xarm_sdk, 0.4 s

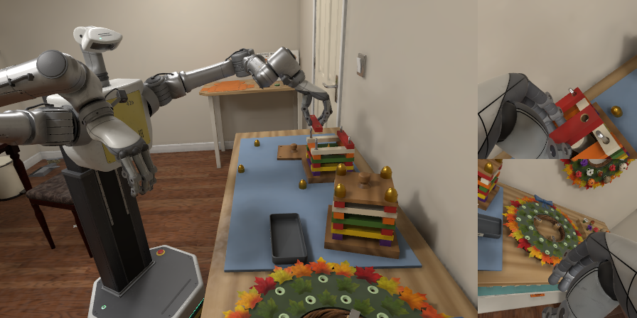R 544 -342 260, 0 0 -100, 98 -17 0, 30, tips 15 28 134, 25 73 135, 7 74 135, -11 74 132. L 750 275 212, 0 0 -100, -92 -40 0, 19, tips 16 -33 134, 25 -68 135, 6 -68 135, -12 -68 131. Base. Camera 1020 -729 558, -46 78 -42, 88 47 -8
right.set_servo_cartesian([544.3, -341.7, 260.0, 179.9, 0.2, 80.0])
right.set_gripper_position(243)
right.move_thumb(14.8, 27.6, 133.8)
right.move_index(24.9, 73.3, 135.5)
right.move_middle(6.6, 73.6, 135.5)
right.move_ring(-11.4, 74.3, 131.6)
left.set_servo_cartesian([749.8, 275.1, 212.3, 180.0, 0.1, -66.2])
left.set_gripper_position(154)
left.move_thumb(15.8, -33.5, 133.9)
left.move_index(25.0, -68.5, 135.4)
left.move_middle(6.2, -68.4, 134.9)
left.move_ring(-11.7, -67.8, 131.1)
base.move(0.0, 0.0, 0.0)

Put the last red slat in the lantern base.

right.set_servo_cartesian([544.2, -341.7, 260.0, 179.9, 0.2, 80.0])
right.set_gripper_position(246)
right.move_thumb(14.7, 27.7, 133.8)
right.move_index(24.9, 73.2, 135.5)
left.set_servo_cartesian([747.7, 274.8, 206.2, 179.9, 0.0, -66.3])
left.set_gripper_position(31)
left.move_thumb(16.8, -54.5, 126.9)
left.move_index(23.8, -55.7, 131.4)
left.move_middle(6.6, -63.0, 133.0)
left.move_ring(-11.6, -63.9, 129.7)
base.move(0.0, -0.1, 0.0)
